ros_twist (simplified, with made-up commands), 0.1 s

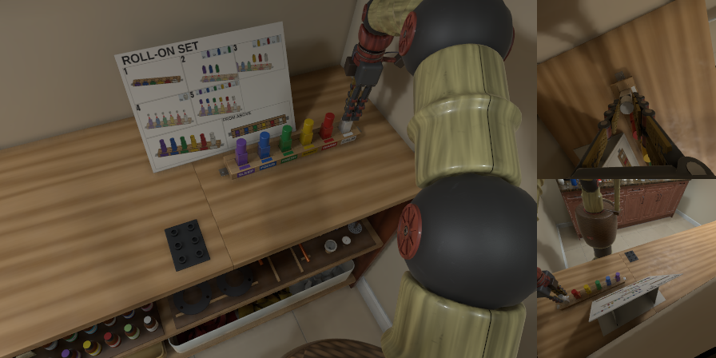R 782 159 102, 0 0 -100, -92 -40 0, 23. Base. Camera 11 172 796, 55 14 -82, 33 -94 6

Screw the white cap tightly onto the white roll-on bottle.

twist: {linear: {x: 0.000, y: 0.000, z: 0.000}, angular: {x: -0.01, y: 0.01, z: -2.02}}
gripper: {position: 0.014}
cmd_vel: {linear: {x: 0.000, y: 0.000}, angular: {z: 0.00}}
